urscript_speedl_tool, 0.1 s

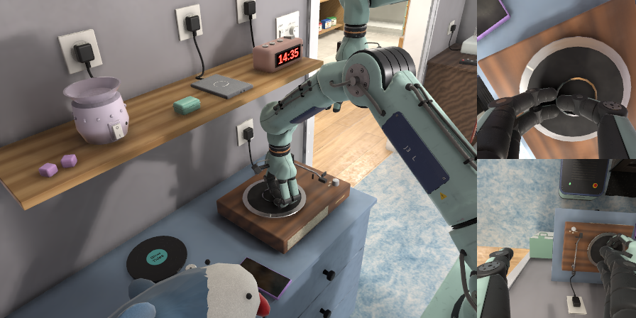R 306 460 1061, 0 100 0, -70 0 -71, 152, tips 0 -92 177, 15 90 178, -15 90 178. L 78 724 894, 0 100 0, -45 0 89, 0, tips 0 12 159, 15 -9 160, -15 -7 160. Camera 802, -4 53 85, 100 7 0

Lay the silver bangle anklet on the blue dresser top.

speedl(in_tool([0.000, 0.000, 0.000, 0.00, 0.00, 0.00]), a=5) # right
rq_move(6) # right
set_thumb([0.000, 0.030, 0.000]) # right
set_index([0.000, -0.040, 0.000]) # right
set_middle([0.000, -0.040, 0.000]) # right
speedl(in_tool([0.004, -0.009, -0.050, 0.00, 0.00, 0.00]), a=5) # left
rq_move(254) # left
set_thumb([0.000, 0.000, 0.000]) # left
set_index([0.000, 0.000, 0.000]) # left
set_middle([0.000, 0.003, 0.009]) # left
